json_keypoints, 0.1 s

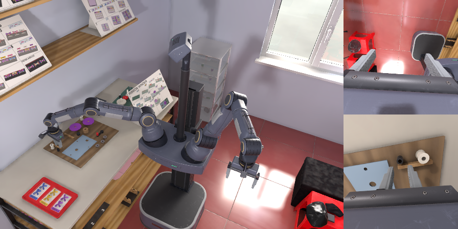R 351 -728 57, 0 0 -100, -12 -99 0, 30. L 342 463 407, 0 0 -100, 0 -100 0, 110. Base. Camera 1201 487 1441, -70 -32 -64, -44 90 4
{"right": {"points": [351.1, -727.9, 177.3, 354.2, -702.7, 57.4, 347.9, -752.7, 57.3]}, "left": {"points": [342.4, 463.0, 527.3, 342.1, 398.0, 407.3, 342.1, 528.0, 407.3]}, "base": [0.0, 0.0, 0.000]}

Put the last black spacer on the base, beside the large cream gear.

{"right": {"points": [361.6, -729.1, 175.7, 362.9, -704.2, 55.6, 360.2, -754.5, 55.8]}, "left": {"points": [342.2, 463.0, 527.3, 342.2, 398.1, 407.2, 342.2, 528.1, 407.3]}, "base": [0.1, 0.1, 0.000]}
